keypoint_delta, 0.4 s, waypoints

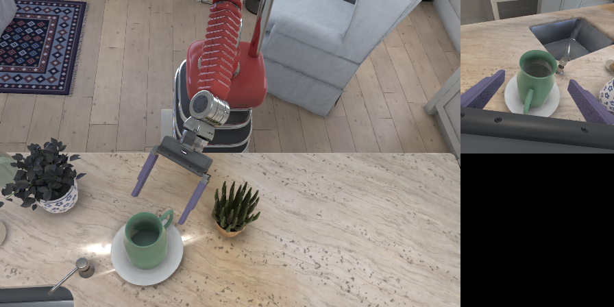R -56 924 400, -40 58 -71, -87 1 49, 128. Camera 2032, 11 85 52, 99 -13 0

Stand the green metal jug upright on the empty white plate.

R502454502500500501500499501
